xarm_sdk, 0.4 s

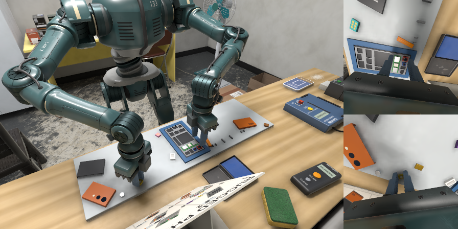R 528 -218 28, 0 0 -100, -57 82 0, 16. L 499 28 53, 0 0 -100, 100 -5 0, 40. Base. Camera 869 -296 533, -68 40 -61, 51 86 -1
right.set_servo_cartesian([528.2, -218.0, 28.1, -179.9, 0.2, -144.9])
right.set_gripper_position(120)
left.set_servo_cartesian([498.9, 28.4, 53.4, 179.9, 0.0, 87.4])
left.set_gripper_position(308)
base.move(0.0, 0.0, 0.0)

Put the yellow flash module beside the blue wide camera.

right.set_servo_cartesian([528.0, -213.5, 44.1, -180.0, -0.1, -143.4])
right.set_gripper_position(77)
left.set_servo_cartesian([450.4, 108.1, 57.7, 179.9, 0.0, 79.6])
left.set_gripper_position(474)
